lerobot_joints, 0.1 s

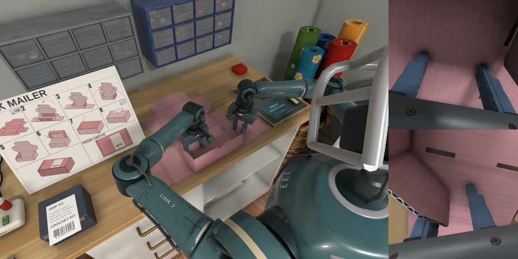R joints 81 39 -84 100 -96 92 -54, 461 -155 30, 0 1 -100, 91 42 0, 32. L joints 90 21 -97 86 -91 82 -114, 493 60 15, 3 0 -100, 0 100 0, 60. Torso joints 426. Base. Camera 29 325 706, 59 -34 -73, -54 -84 -4
{"right_j1.pos": 81.4, "right_j2.pos": 39.0, "right_j3.pos": -83.6, "right_j4.pos": 100.5, "right_j5.pos": -96.1, "right_j6.pos": 91.9, "right_j7.pos": -53.9, "right_grip.pos": 29, "left_j1.pos": 89.5, "left_j2.pos": 21.0, "left_j3.pos": -96.8, "left_j4.pos": 86.2, "left_j5.pos": -91.5, "left_j6.pos": 82.5, "left_j7.pos": -114.4, "left_grip.pos": 55, "t1.pos": 425.9, "forward.pos": 0.0, "left.pos": 0.0, "turn_left.pos": 0.0}

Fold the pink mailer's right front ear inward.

{"right_j1.pos": 82.6, "right_j2.pos": 32.8, "right_j3.pos": -84.9, "right_j4.pos": 95.2, "right_j5.pos": -95.8, "right_j6.pos": 91.4, "right_j7.pos": -68.6, "right_grip.pos": 29, "left_j1.pos": 88.2, "left_j2.pos": 20.4, "left_j3.pos": -98.0, "left_j4.pos": 85.4, "left_j5.pos": -92.6, "left_j6.pos": 81.2, "left_j7.pos": -114.4, "left_grip.pos": 55, "t1.pos": 425.9, "forward.pos": -0.1, "left.pos": 0.1, "turn_left.pos": 0.0}
